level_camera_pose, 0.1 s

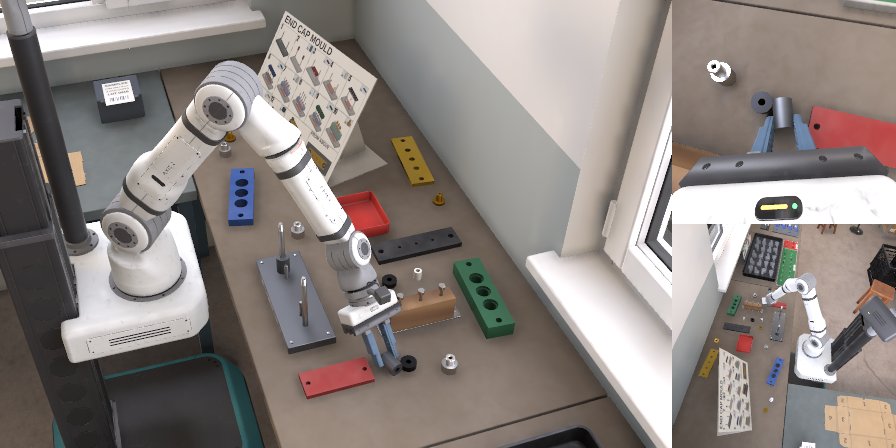R 90 1255 1079, 32 84 -44, -81 0 -59, 26. Base. Camera 2015, 0 65 76, 100 0 0
R523814520532584456419500441026 B500500500

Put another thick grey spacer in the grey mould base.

R523808520532584456419500441000
